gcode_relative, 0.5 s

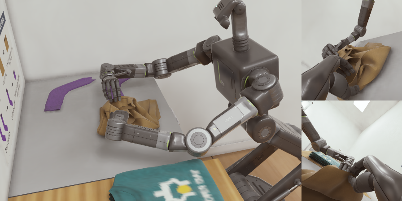R 560 -160 926, 5 79 -61, 4 61 79, 0, tips 17 50 120, 24 61 127, 5 58 126, -13 51 122, -27 52 109. L 569 -33 857, -4 -51 -86, 36 79 -49, 33, tips 15 -23 125, 21 -71 126, 4 -71 125, -13 -71 122, -28 -74 109. Base. Camera 789 1277 1746, -22 -84 -50, -96 29 -5

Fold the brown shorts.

T2 G91 G1 X-0.4 Y-0.6 Z-0.5 A0.0 B0.0 C0.0 S18.8
T2 M100 (thumb) 1.2 -14.7 -3.0
T2 M100 (index) 0.0 8.8 -2.0
T2 M100 (middle) 0.0 3.4 -1.0
T2 M100 (ring) 0.0 6.3 0.4
T2 M100 (little) 0.1 6.2 0.0
